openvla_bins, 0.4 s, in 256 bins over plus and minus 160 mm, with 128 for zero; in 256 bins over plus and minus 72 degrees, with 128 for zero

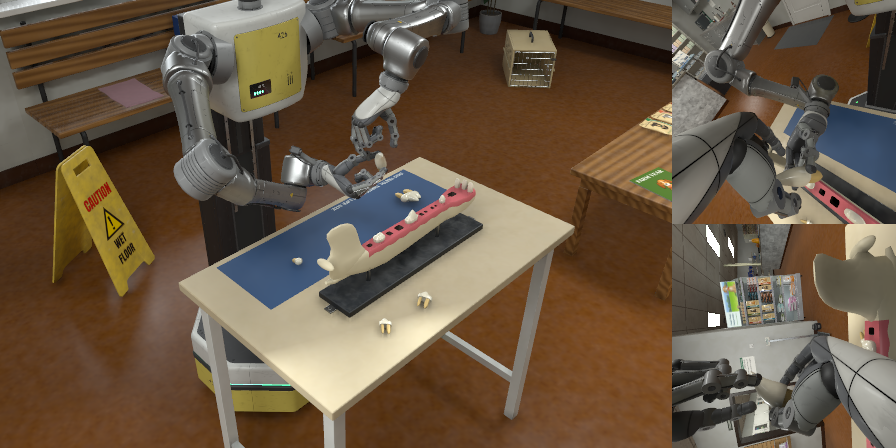R 100 -141 1531, 85 -45 -29, 30 85 -44, 19, tips 14 25 134, 17 72 135, 7 49 68, -11 47 60. L 96 -178 1501, 24 79 56, 94 -34 8, 37, tips 13 -14 134, 16 -87 135, 7 -47 80, -11 -43 71. Base. Camera 1064, -1 -82 -57

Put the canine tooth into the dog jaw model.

128 128 128 128 128 128 10 128 128 128 128 128 128 128 128 128 128 128 128 132 144 139 127 129 129 71 129 125 128 128 133 128 128 128 128 128 128 128 128 128 128
